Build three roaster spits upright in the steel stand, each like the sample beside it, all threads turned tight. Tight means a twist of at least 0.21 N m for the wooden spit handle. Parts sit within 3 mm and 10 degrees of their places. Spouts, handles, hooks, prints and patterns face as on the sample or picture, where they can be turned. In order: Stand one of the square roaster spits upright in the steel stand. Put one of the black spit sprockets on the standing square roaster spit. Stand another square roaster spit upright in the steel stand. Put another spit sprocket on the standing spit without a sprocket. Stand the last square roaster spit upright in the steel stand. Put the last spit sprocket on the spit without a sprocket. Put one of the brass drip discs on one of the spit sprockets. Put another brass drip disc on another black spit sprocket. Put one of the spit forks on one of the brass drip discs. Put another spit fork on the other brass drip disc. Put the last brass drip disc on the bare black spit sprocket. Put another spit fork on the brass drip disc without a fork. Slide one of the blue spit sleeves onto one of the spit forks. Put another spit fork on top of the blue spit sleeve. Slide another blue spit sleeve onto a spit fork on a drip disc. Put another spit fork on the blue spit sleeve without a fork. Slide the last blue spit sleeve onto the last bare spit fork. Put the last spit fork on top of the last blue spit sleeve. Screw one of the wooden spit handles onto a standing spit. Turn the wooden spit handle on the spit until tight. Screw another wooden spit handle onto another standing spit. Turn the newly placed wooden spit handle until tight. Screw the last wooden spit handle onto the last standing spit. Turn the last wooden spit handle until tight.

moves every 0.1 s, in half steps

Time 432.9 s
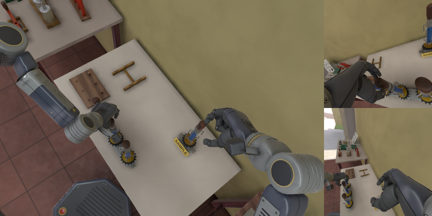C567 R543637287457590505512500599023t515520624i515574625m507543574r490540566l478539560e557639198 L472719320500600500460500408038t515480624i524427626m507427625r490460566l479461560e407637344

L502498499
hold
hold
hold
Lt500495500i500506500m500505500
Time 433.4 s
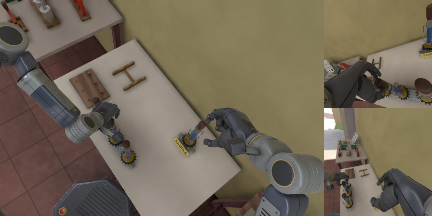C567 R544637287457590505512500599023t515520624i515574625m507543574r490540566l478539560e557639198 L472719320500600500460500408038t515480624i524427626m507427625r490460566l479461560e408637343

hold
Lt500495500i500506500m500505500
Lt500496500i500506500m500505500
Lt500496500i500506500m500505500
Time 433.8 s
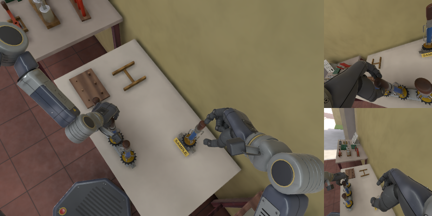C567 R544637287457590505512500599023t515520624i515574625m507543574r490540566l478539560e557639198 L472719320500600500460500408026t515475624i524435626m507433625r490460566l479461560e408637343

Lt500501500m500505500
Lt500495499i500503499m500501499
L498500501t501487497i499505498m500503498r500500498l500499498
Lt502480494i499507497m499505497r500500497l501500497
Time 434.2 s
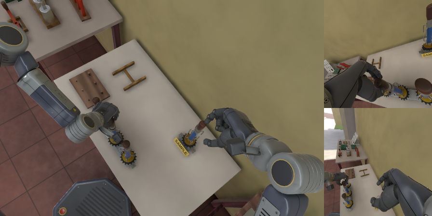C567 R544637287457590505512500599023t515520624i515574625m507543574r490540566l478539560e557639198 L472719321500600500460500408023t515474624i524437626m507435625r490460565l478461558e408637344

Li499508497m499507497r500500497l501500497
L497498499500508500500t501482495i498510497m499508497r500500497l501499497
L497498499500530500500t501484496r500500497l501500498e485470507
L497498499500556500500r500500497l500500498
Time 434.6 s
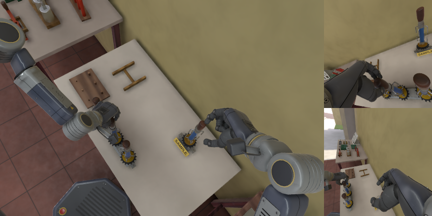C567 R544637287457590505512500599024t515520624i515574625m507543574r490540566l478539560e557640198 L472719321500600500446500416022t515473624i524437625m505435625r490460561l479460555e406634344

L496498499500580500500t501483495r500499497l500500498e455426510
L496500499500594500500e447424506
L496498499500600500500i499509497r500499498l500499498
L497500499499602498500
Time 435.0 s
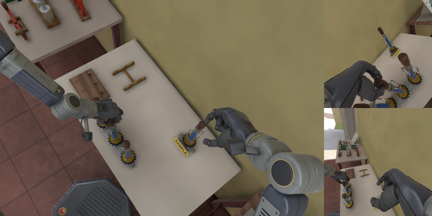C567 R543637287457590505512500599023t515520624i515574625m507543574r490540566l478539560e557639198 L472719321500600501404500472022t515473624i524437625m505436625r490459558l479460553e397619345

L497500499499602498500r500499498l500499498
L500498500500600500500
L500498500500600500500
L499498498498602501500r499499499l500499500e549490495
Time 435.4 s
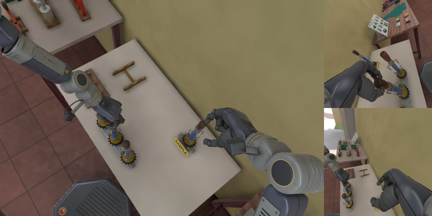C567 R544637287457590505512500599023t515520624i515574625m507543574r490540566l478539560e557639198 L472719321501600500412500547022t515473624i524437625m505436625r490458556l478459551e404606343

L499498498498602501500e532526502
L497498499500602500500e517552507
L496498499500600500500e517572507
L496498499501600502500e538568501
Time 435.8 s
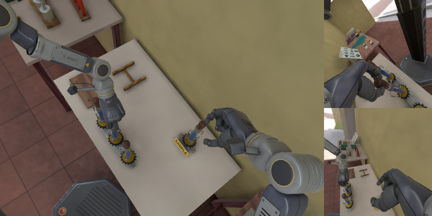C567 R544637287457590505512500599024t515520624i515574625m507543574r490540566l478539560e557640198 L472719321500600500469500595022t515473624i524437625m505436625r490457556l478458551e409616344

L498500501501600502500e561556494
L501500497500600500500
L501498496500600500500
L501498496500602500500
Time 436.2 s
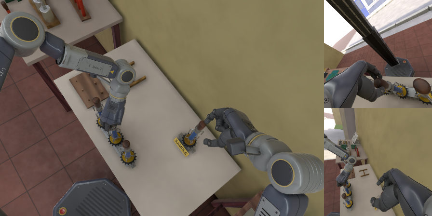C567 R544637287457590505512500599023t515520624i515574625m507543574r490540566l478539560e557640198 L472719321500600500544500590022t515473624i524437625m505436625r490457556l478458551e424624342

Re499500504 L501500496500602500500e573516471
L499500496500592500500
L497498497502574499500
L497498499502552499500
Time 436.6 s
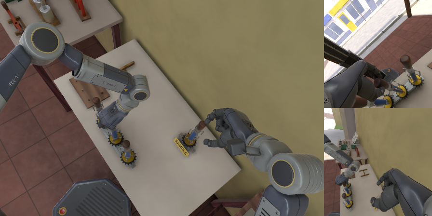C567 R544637287457590505512500599023t515520624i515574625m507543574r490540566l478539560e557640198 L472719321500600500589500546022t516473624i524437625m505436625r490457556l478458551e436624336

L497498499500526500500t500483495m501507498
L497498499
hold
hold
hold
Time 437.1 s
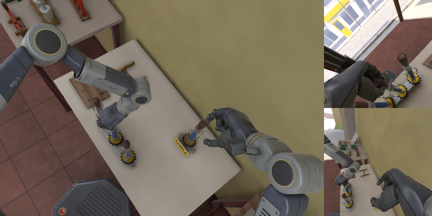C567 R544637287457590505512500599023t515520624i515574625m507543574r490540566l478539560e557640198 L472719321500600500592500540022t515473624i524437625m507435625r490457556l478458551e438624335

hold
L495498497
hold
hold
L495498497t500485496i498508498m500506498
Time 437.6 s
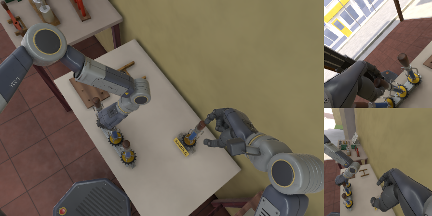C567 R544637287457590505512500599023t515520624i515574625m507543574r490540566l478539560e557640198 L472719320500600500592500540022t515473624i524437625m507435625r490457556l478458551e438624335

L494498495500494500500t500494499i499503499m500503499
L495498497500476500500t500501500i500499500m500499500
L495498497500452500500t500502500i500498500m500498500
L497500499501428497500t501503500i500497500m500497500
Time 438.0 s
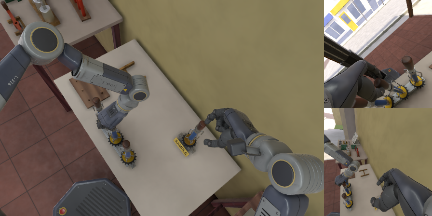C567 R544637287457590505512500599024t515520624i515574625m507543574r490540566l478539560e557640198 L471719320499600500582501557026t514475624i524436626m507433625r490457556l478458551e435625337

L496500499501408497500t501503500i500496500m500496500
L496498499499400498500t501505500i500492500m500495500r500500503l501502502
L496498501499400498500t500502500m500496500r500501504l500501503
L496500499500402500500i500496500r500502507l501502505
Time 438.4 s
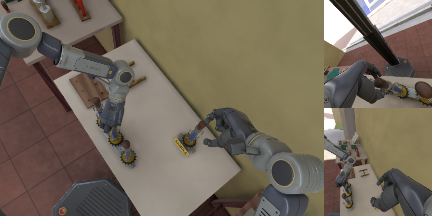C567 R544637287457590505512500599023t515520624i515574625m507543574r490540566l478539560e557640198 L472719320500600501523499597036t515480624i524428626m507428625r490458558l478459553e418626343

L497498499500400500500l500501504
L497498499499400498500r500499503
L497498499499400498500r500500502l500500502
L497500499499400498500r500500502
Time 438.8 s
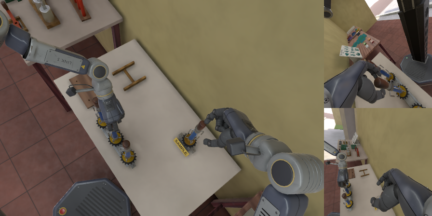C567 R544637287457590505512500599024t515520624i515574625m507543574r490540566l478539560e557640198 L471719320500600500458500591037t515479624i524427626m507427625r490459563l478460557e399623345

L497500499500400500500l501500502
L499500498500400500500
L501498497501404497500r500501501
L501498497501426497500
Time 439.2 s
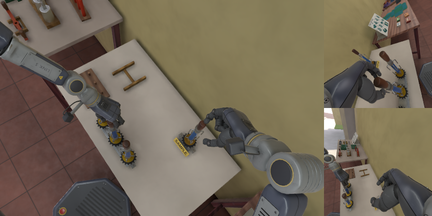C567 R543637287457590505512500599023t515520624i515574625m507543574r490540566l478539560e557640198 L471720320499600500407499536037t515479624i524427626m507427625r490459565l479461559e399609344

L503496501501450497500e548468491
L501498502502460499500e524492497
L496500501500462500500
L496500499500458500500e515510500
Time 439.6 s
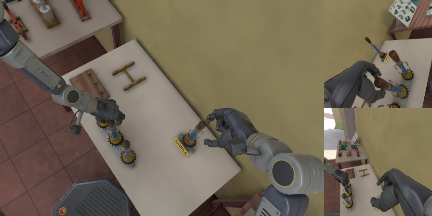C567 R544637287457590505512500599023t515520624i515574625m507543574r490540566l478539560e557640198 L471719320500600500400500493037t515479624i524427626m507427625r490460566l479460559e406605343

L500498500501438497500e506530506
L501498497501414497500e486574515
L497500499500402500500e471622513
L496502499499402503500
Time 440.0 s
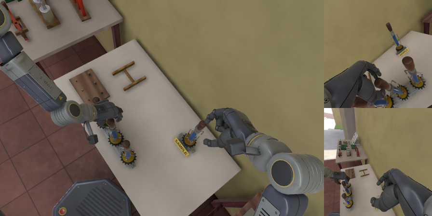C567 R544637287457590505512500599024t515520624i515574625m507543574r490540566l478539560e557640198 L472719320501600500422501438037t515479624i524427626m507427625r490460566l479460559e403621345

L496500499501416502500
L499500498502436499500
L499500498500464500500
L500498500500488500500
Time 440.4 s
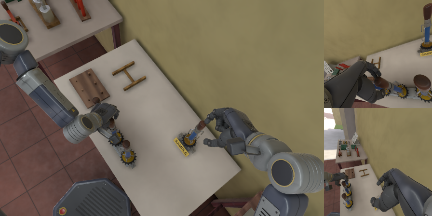C567 R544637287457590505512500599023t515520624i515574625m507543574r490540566l478539560e557640198 L471719320500600500459500409037t515479624i524427626m507427625r490460566l479460559e408635344

L498498501
hold
hold
hold
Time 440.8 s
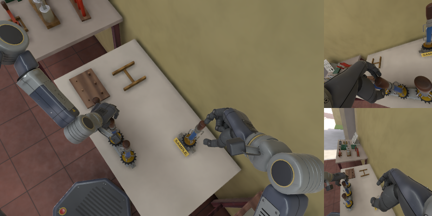C567 R544637287457590505512500599023t515520624i515574625m507543574r490540566l478539560e557640198 L471719320500600500460500408037t515479624i524427626m507427625r490460566l479460559e409636344

L500500500
hold
hold
hold
Lt500497500i500504500m500503500
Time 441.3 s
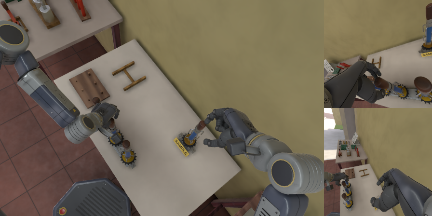C567 R544637287457590505512500599023t515520624i515574625m507543574r490540566l478539560e557640198 L472719320500600500460500408037t515479624i524427626m507427625r490460566l479460559e409636344

Lt500495500i500506500m500505500
Li500506500m500505500
Lt500496500i500506500m500505500
Lt500496500i500506500m500505500
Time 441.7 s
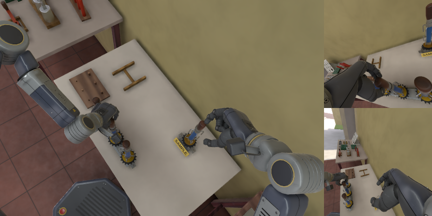C567 R544637287457590505512500599023t515520624i515574625m507543574r490540566l478539560e557640198 L472719320500600500460500408026t515474624i524434626m507433625r490460566l479460559e409636344

Lt500501500i499502500m500505500
Lt500497499i499503499m499501499
L497500499t501489497i499505498m499503498r500499498l500500498
Lt501482495i499508497m499505497r500500497
Lt502482495m500507497r500500497l501500497
L497498499500502500500i499509498r500500497
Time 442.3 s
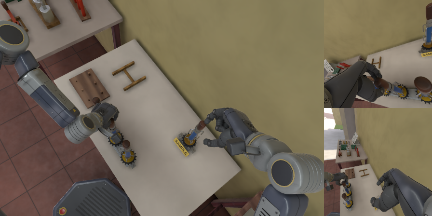C567 R544637287457590505512500599023t515520624i515574625m507543574r490540566l478539560e557640198 L472719320500600500460500408022t515473624i524436625m506435625r490460563l479460557e409636344

L497498499500520500500r500500497l501499498
L497498499500544500500t501484496r500500497l500500498e475458508
L498498501500572500500i498509497r500500497l500500498
L496500501500592500500e439434506
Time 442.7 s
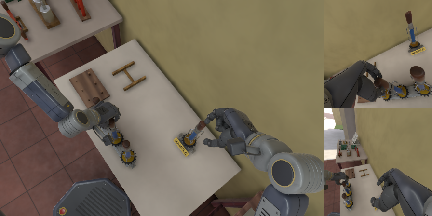C567 R544637287457590505512500599023t515520624i515574625m507543574r490540566l478539560e557640198 L472719320500600500433500426022t516473624i524436626m506435625r490460560l479460554e403628345

L496500499500598500500r500499497l500499498
L497498499499600498500
L497498499499602498500
L497498499500602500500r500499499l500499499
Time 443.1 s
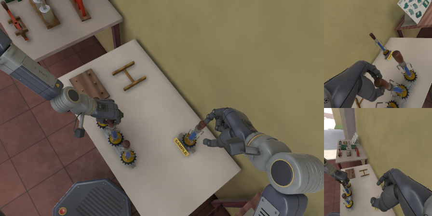C567 R543637287457590505512500599023t515520624i515574625m507543574r490540566l478539560e557640198 L472720320500600500400500493022t516473624i524436625m506435625r490459557l478459552e397613345

L499498498500602500500
L500500500500600500500e545484496
L499498498499600498500t500484496r500499499l500500499e536516501
L497498497498602501500e521542506
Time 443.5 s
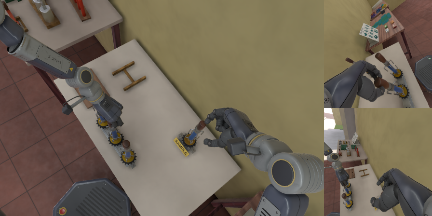C567 R544637287457590505512500599024t515520624i515574625m507543574r490540566l478539560e557640198 L472720320501600501424500564022t516473624i524436625m506435625r490458556l478458551e406608344

L497498497498602501500e517564507
L497500499501600502500e526578504
L497500499501600502500
L497500499501600502500
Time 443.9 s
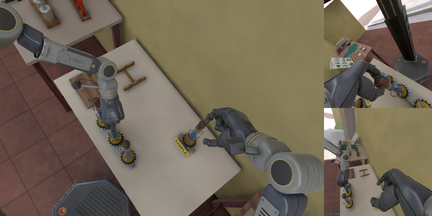C567 R543637288458590505512500599023t515520624i515574625m507543574r490540566l478539560e557640198 L471720320500600500491500600022t515473624i524436625m506435625r490458556l478458551e413621344

L499500498500600500500
Re499500504 L499500496500600500500e576526476
L499500496500600500500
L497500499501598502500
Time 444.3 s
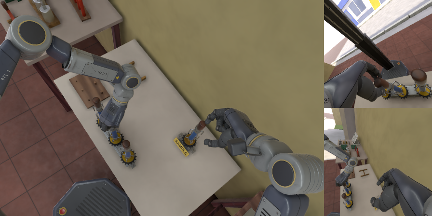C567 R544637287457590505512500599023t515520624i515574625m507543574r490540566l478539560e557640198 L472720320501600500563499578022t515473624i524436625m506435625r490458556l478458551e430624339

L497498499501582502500
L497498497500562500500
L495500497500536500500t499484495r499499500
hold
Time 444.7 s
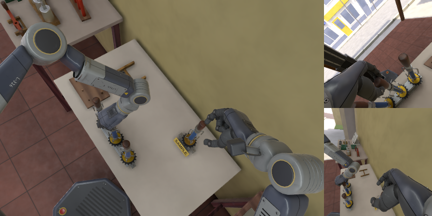C567 R544637287457590505512500599024t515520624i515574625m507543574r490540566l478539560e557640198 L472720320500600500592500540022t515473624i524436625m506435625r490457556l478458551e438623335

hold
L497498499
hold
hold
L497498497
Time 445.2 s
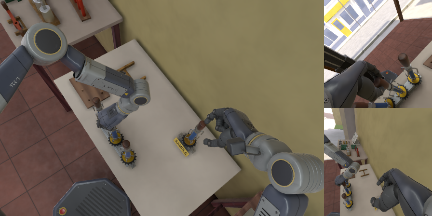C567 R544637287457590505512500599023t515520624i515574625m507543574r490540566l478539560e557640198 L472720320500600500592500540022t515473624i524436625m506435625r489457556l478458551e439623335

hold
hold
Lt500487497i499507498m500505499
L497498497500494500500t500495499i500503499m500502499
L497498497500476500500t500501500i500499500m500499500
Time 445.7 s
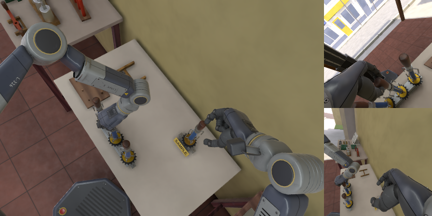C567 R544637287457590505512500599023t515520624i515574625m507543574r490540566l478539560e557640198 L472720320500600500590500544023t514473624i524435625m506434625r489457556l478458551e438623335

L497498499500452500500t500502500i500498500m500498500
L496498501499428498500t500503500i499497500m500497500
L496500499499410498500t500504500i500496500m500496500
L496500499500400500500t501504500i500494500m500495500r500500503l500501501
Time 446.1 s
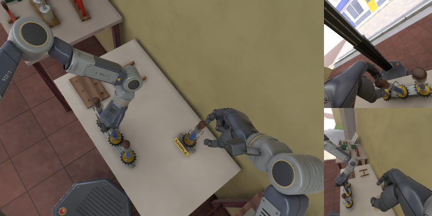C567 R544637287457590505512500599024t515520624i515574625m507543574r490540566l478539560e557640198 L472720320500600500551500586032t514477624i524431626m506430625r489457556l478458551e429625340

L496500501500400500500r500503506l501502505
L496498499499400498500r500501504l501501504
L496498499499400498500m500499500r500502505l501501503
L497498499499400498500r500501505l501502503
